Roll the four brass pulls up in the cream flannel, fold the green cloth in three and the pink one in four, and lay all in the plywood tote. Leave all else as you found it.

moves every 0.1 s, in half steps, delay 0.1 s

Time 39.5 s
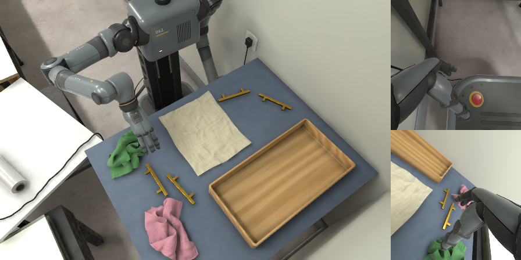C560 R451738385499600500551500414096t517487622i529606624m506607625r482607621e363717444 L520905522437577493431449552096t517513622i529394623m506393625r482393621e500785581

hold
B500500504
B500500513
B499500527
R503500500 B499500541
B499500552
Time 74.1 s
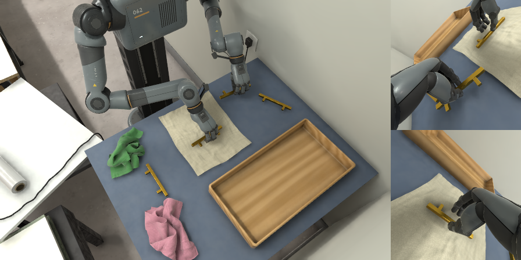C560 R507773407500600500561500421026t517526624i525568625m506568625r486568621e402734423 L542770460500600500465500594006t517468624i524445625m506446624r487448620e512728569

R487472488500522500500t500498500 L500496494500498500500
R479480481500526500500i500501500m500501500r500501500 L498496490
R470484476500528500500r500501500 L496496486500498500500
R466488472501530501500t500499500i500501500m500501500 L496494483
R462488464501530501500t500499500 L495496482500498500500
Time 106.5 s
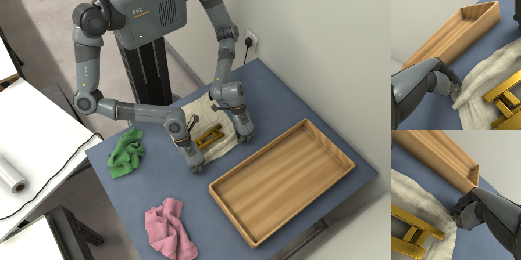C560 R495780373501600500555499417000t517549619i524555624m506554623r487552621e394729418 L543779404500600500449500586000t516457624i524446625m506450625r487452621e532737515

Lt501492498m500502499
Lt502480492i499511495m500505497
Lt504468486i499517492m500509495
Lt505466482i498519490m500510494
R500506500 Lt506467483
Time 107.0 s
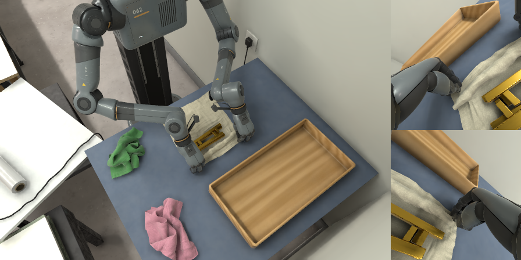C560 R495780373501600500555499417000t517549619i524555624m506554623r487552621e394729418 L543779404500600500449500586000t516454624i524448625m506451625r487453621e532737515

R499504501 L500504500
R499498501 L501500501t506469484
R499492501 L500494503
R499486501 L499488501
R500484503 L499486501
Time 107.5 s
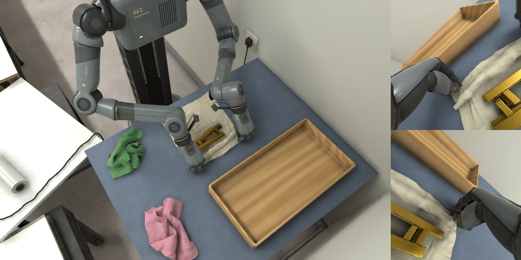C560 R494779374500600500555500417000t517550619i524556624m506554623r487552621e394729418 L543778405500600501449500586000t516453623i524447625m506450625r487453621e532738516

R499486501 L499488501
R499490501 L500492500
R501494501501498501500 L500494500t501505500i500501500m500498500r500496500
R500498500 Lt500506500
R500498500500500500500 Li500501500m500498500
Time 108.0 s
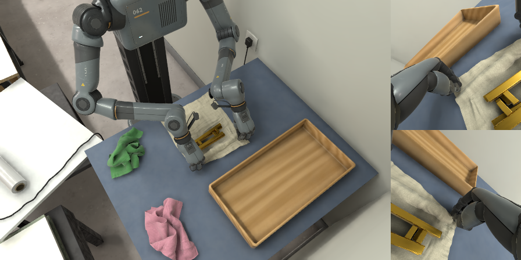C560 R494776374499600501556501417000t517550618i524556624m506554623r487552621e394729417 L543776405500600500449500586000t516457623i524446626m506449625r487450621e532737516

R499500501 Lt500499499i500503499m500499500
hold
Lt501496499m500501500
Li500502499
L501500499t500498499i500501500r500499500
L501500496t500500499i500500499m500499500
L501500496499498499500t500507500i501494500m500493500r499493500
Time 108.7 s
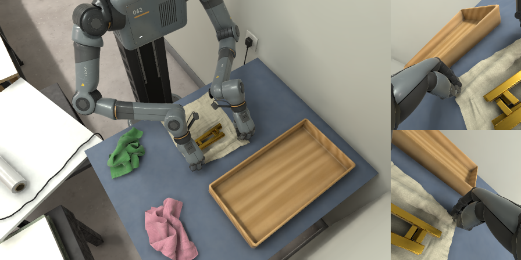C560 R494776374500600501556501417000t517550618i524556624m506554623r487552621e394729418 L543776405500600500449500586000t516458623i524447625m506448625r487448621e532737515

L502500494t500505500m500496500r500497500
L502500494t500507501i501494501m500494500r499494500
L502500494499500499500t500503500i500497500m500498500r500498500
L504502496t501507500i501495500m500493500r499493500
L503502497497500500500t501503500i500497500m500497500r500497500
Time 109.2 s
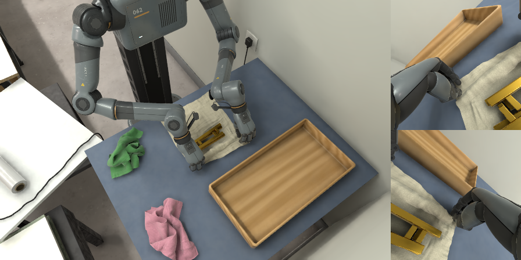C560 R494776374500600501556501417000t517550618i524556624m506554623r487552621e394729418 L543776403501600499448501586008t516465623i525441625m506442625r486442621e532737514

L503500497t501505501i500496500m500495500r499494500
L501500499499500499500t500501501m500498500r500498500
Lt500505500i501495499m500494499r499494500
L500502500499500499500t500508500i501491500m500491500r499491500
L500510500m500492500
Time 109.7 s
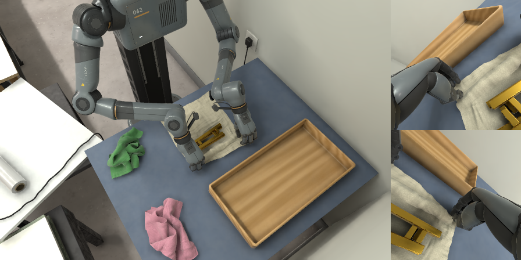C560 R494776374500600501556501417000t517550618i524556624m506554623r487552621e394729418 L544776402502600498448503586020t517471624i525435625m506435624r486434621e532737514

L500520500
L500516500i500499500
Lt500501500
hold
L500502500t500501500
hold
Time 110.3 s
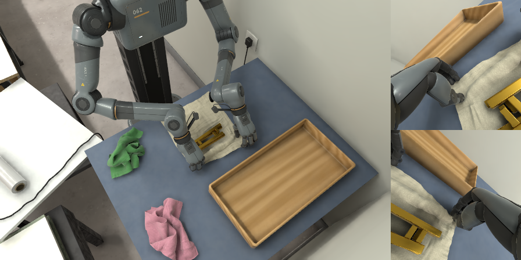C560 R494776374500600500556501417000t517550618i524556624m506554623r487552621e394729418 L544779402502600497448503586033t516478624i526428625m506428625r485428621e531738515

L500504500
L500506500
Lt501501500
hold
L500508500t501502500
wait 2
Lt501501500i500502500m500502500r500501500
Lt501498500i500503500r500505500
Lt501492499i500506499m500503499r501507500
L500508500t501485498i499508498m500504499
Lt501486497i499507498m500504499r500504500
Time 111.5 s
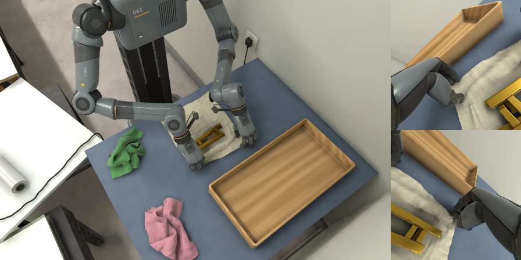C560 R494776374500600500556501417000t517550618i524556624m506554623r487552621e394729418 L544780402502600498449503586023t517473622i525434624m506431624r486434621e531738514

Lt501487497i499507498m500505499r500503500
L500506500t501494498i500504499r500503500
L501506501t500500501i500501501r500503500
L500506503t500505502i500498501m500500501r500503500
L500508503t499506502
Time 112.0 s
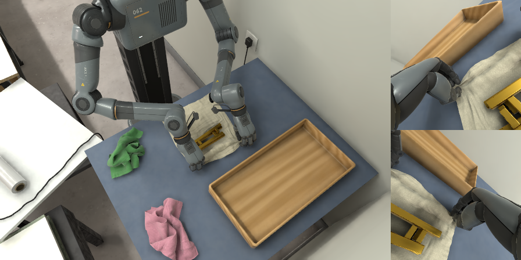C560 R494776374500600500556501417000t517550618i524556624m506554623r487552621e394729418 L544780402502600497449504586008t518463621i525440623m506436623r486438621e531738514

Li500498501m500500501r500503500
L501510501t499506502
Li500498501
Lt499506502m500499501r500499500
Li500497501r500497500
Lt499506502i500497501r500495500
Li500498501m500500501r500497500
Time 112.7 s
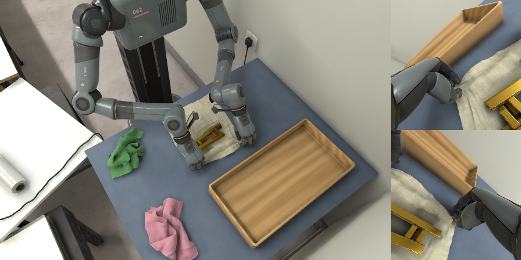C560 R494776374500600500556501417000t517550618i524556624m506554623r487552621e394729418 L544780402502600497448504586011t517465622i525438624m506436624r486438621e531738514

L500510503t500502501i500501500r500503500
Lt500495499i500504499m500502499
Lt501490497i499507498m500504499r500504500
Lr500502500
Lt501487496i499508498m500504499r500502500
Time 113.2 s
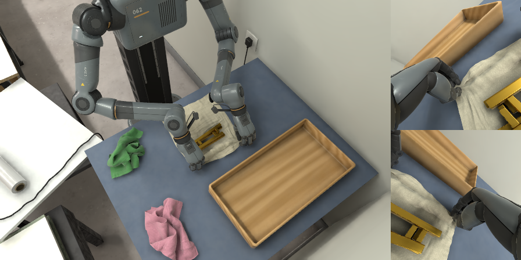C560 R494776374500600500556501417000t517550618i524556624m506554623r487552621e394729418 L544780402502600497448504586000t518458620i524443623m506440623r486441621e531738515

Lt501490496m500503499
Lt502486494i499509497m500505499r500502500
L500510503t502488494i499509496r500502500
Lt503485493i499512495m500505498r500502500
Lt503485493i499513495m500504498r500502500
Lt503485493m500504499r500502500
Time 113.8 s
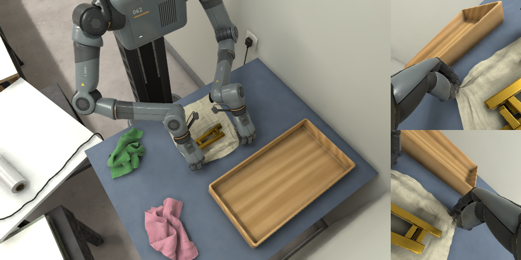C560 R494776374500600500556501417000t517550618i524556624m506554623r487552621e394729418 L544780402502600496448504586000t517451618i524445623m506445622r487445621e531738515

Lt504484493i499514495m500505499
Lt504484492i499514494m500505498r500502500
Lt504483492i499515494m500506498r500502500
L500510503
hold
Lt504482491i499516493m500507497r500501500
Lr500501500
hold
Li499517493r500501500
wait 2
R500498500497500497500 L499504504499500499500t504481490m500507497r500501500
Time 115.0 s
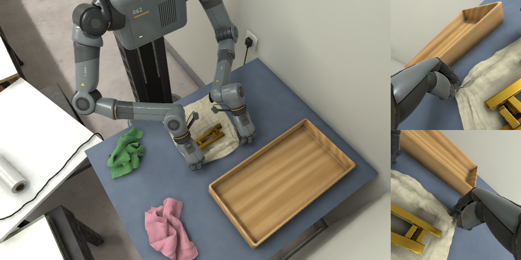C560 R494776374500600500556501417000t517550618i524556624m506554623r487552621e394729418 L544780402502600496448504586000t516451619i524445624m506446623r487449621e531738515

R500496503493500493500 L498498509494500498500
R498494506487500491500 L494490513491502495500
R495490509482502490500 L492480515488502492500i499517492m500508496
R495490512484502488500 L491478516487500491500
R494492510484500488500 L491482516485500492500
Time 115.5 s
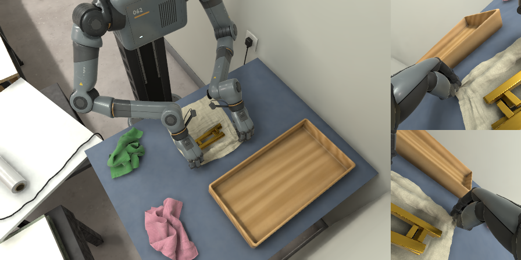C560 R494774375508599488555486417000t517550618i524556624m506554623r487552621e389731422 L543776405508599487450515585000t516451619i524446624m506446624r487450621e530739522

R494492510482500487500 L491486516484500491500
R494490513482500487500 L490486518482500490500
R492492515481500488500 L490490518482500490500
R490492515481500488500e477504523 L490492518481500488500
R488496516484500488500 L488494519480500490500
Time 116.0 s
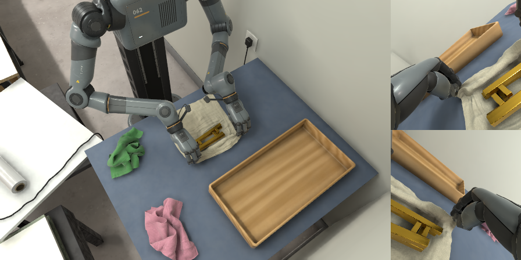C560 R492771378519594471552465422000t517550618i524556624m506554623r487552621e382733429 L540773409518594471452534581000t516451619i524446624m506446624r487450621e524740532

R490500518484500488500 L488498519481500491500
R488502519482500487500 L487502521482500490500
R488502519482500487500 L489502522482500490500m500506497
R490500518485502490500 L490502520482500490500
R494502510491502495500 L494502510r500499500
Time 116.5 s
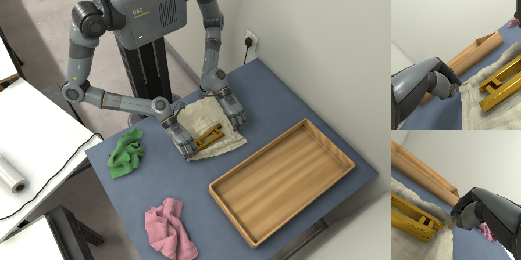C560 R489771383529585457547448429000t517550618i524556624m506554623r487552621e376735438 L537772414527586456456552574000t516450619i524445624m506447623r487450621e515741543

L497502503
hold
Li499517493
Lt503490494i499512495m500504498
Lt502496497i499508497m500502499
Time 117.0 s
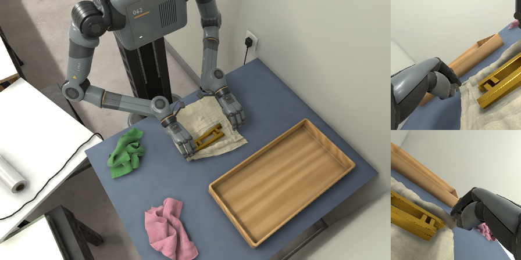C560 R489771383529585456546447429000t517550618i524556624m506554623r487552621e376735439 L537772415527585455457553573000t516450619i524445624m506447623r487449621e514741543

L502498494503500503500t501499498i499506498m500501500r500499500
L506498487507500504500t500506501i500501500m500498501r500496500
L511500478513500506500t499514503i501494501m500492502r499492500
L512498471518500510500t499514503m500493502r499494500
L512498468519500512500t500515503i501491501m500491501r499491500
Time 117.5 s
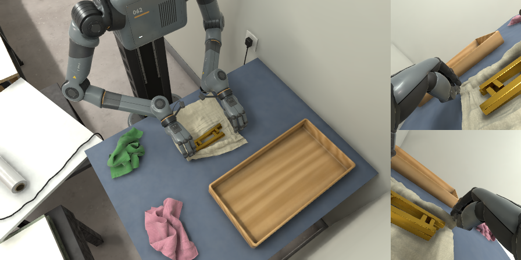C560 R489771383529585456546447429000t517550618i524556624m506554623r487552621e376735439 L539772410522590463454544577005t516463621i525441625m506441625r486443621e519741537

L512498471519500512500t500506501i500497500m500497500r500497500
L513498474520500510500t501507501i501494500m500494500r499493500
L511496475520500510500t501502501i500499500m500499500r500498500
L509498478518500510500t501506501i501494500m500494500r499493500
L509500481516500509500t500501500i500499499m500499499r500499500
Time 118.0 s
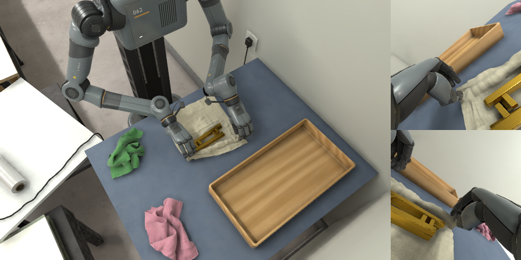C560 R489771383529585456546447429000t517550618i524556624m506554623r487552621e376735439 L542772404512597480451524584021t516472623i525435625m506435625r486435621e527740523

L507500483515500508500t500506500i501494499m500494499r499494500
L506502484512500508500t500500501i500500499m500500499r500499500
L505506486512500508500t500505500i501495500m500494500r499494500
L505510488513500506500t500501500i500499500m500499500r500499500
L502510491510500506500t500507500i501493500m500493500r499493500
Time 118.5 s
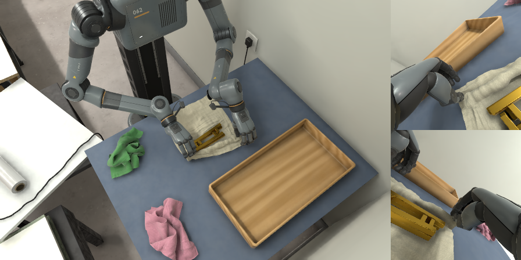C560 R489771383529585456546447429000t517550618i524556624m506554623r487552621e376735439 L543774400505600493449509586031t516477623i526430624m506429625r485429621e529739514

L502512494509500505500t500508500i501493500m500493500r499493500
L503518497506500502500
L500526500
L500520500
L500508500i500499500
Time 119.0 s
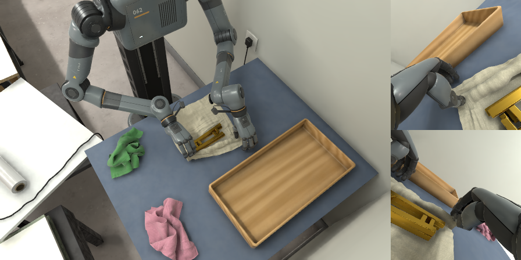C560 R489771383529585456546447429000t517550618i524556624m506554623r487552621e376735439 L544779399502600497449504586045t516484623i526423624m506422625r485422621e529738512

hold
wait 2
L500502500
L500506500
L500508500
L499508501
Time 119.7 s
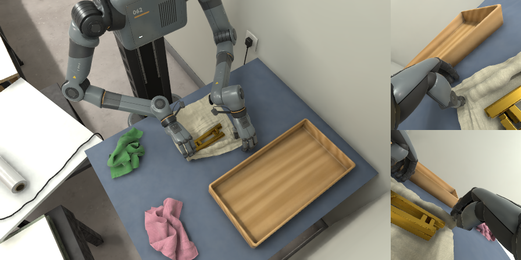C560 R489771383529585456546447429000t517550618i524556624m506554623r487552621e376735439 L544779399502600497449504586046t516485623i526422624m506422625r485422621e529738512

Lt501499500
L500510500
hold
Li500501500m500501500r500501500
L500508503t501497500r500505500
Lt502491500i500505500m500503500r500506500
L500508503t502482497i499509499m500505499
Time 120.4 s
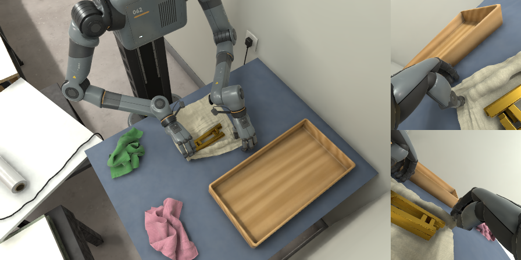C560 R489771383529585456546447429000t517550618i524556624m506554623r487552621e376735439 L543779399502600497449503586044t516484623i526423624m506423625r485425621e529738511

L499510504t503474494i499514497m500508498r500503500
Lt502477494i499513497m500508498r500504500
L500504503t501487497i499508499m500507499r500505500
L499504504t500498501r501506500
Lt499506503i500499501m500503501r501506500
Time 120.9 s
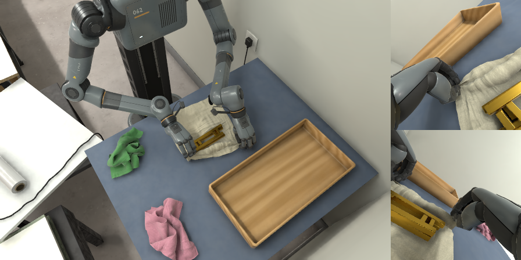C560 R489771383529585456546447429000t517550618i524556624m506554623r487552621e376735439 L543780400502600497449504586004t518457618i525439622m506434623r486433621e529739513

L497506503t499507503i500499501r500505500
L497508503t499506502i500499501r500504500
L499510504t499506502i500498501r500502500
L499510504t499510504i500496502m500499502r500498500
L498510506t499508503m500498501r500501500
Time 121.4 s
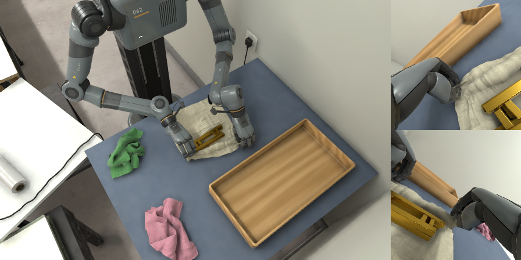C560 R489771383529585456546447429000t517550618i524556624m506554623r487552621e376735439 L543780400502600496449505586009t518462620i525437623m506435624r486438621e528739513

L498510506t500502501i500500501m500500501
L498512506t501493498i499507498m500504499r500503500
Lt501488496i499510497m500506498
L498510506t502480492i499515495m500508497
L498508506t502484493m500506498r500501500
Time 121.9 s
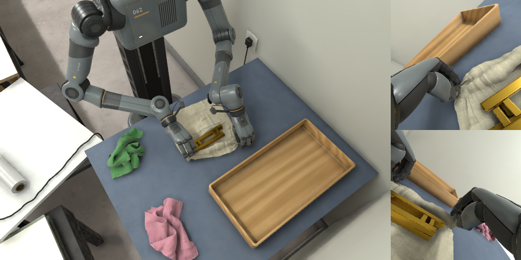C560 R489771383529585456546447429000t517550618i524556624m506554623r487552621e376735439 L542780401502600496449505586000t518455619i525441623m506440623r486440621e528739514

L498508506t503481491i499514495m500506498r500502500
L498510506t503481490i499515494m500506498
L498510506t503479489i499517494m500507498r500503500
L498510506t504479488i499518493
L498510506t504478488i498519493m500508497r500502500
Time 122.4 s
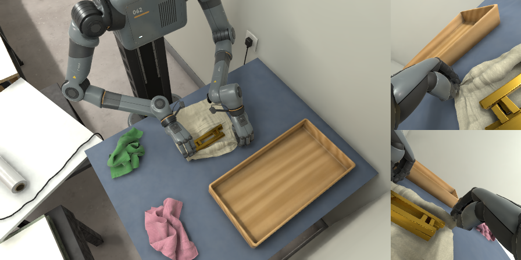C560 R489771383529585456546447429000t517550618i524556624m506554623r487552621e376735439 L542780402502600496449505586000t517452619i525441624m506442623r487443621e528739515

L498512506i498520492r500502500
Lt504478487m500508497
L499512504t504477487m500509497r500502500
L499510504
hold
Li498521491m500509496r500501500
hold
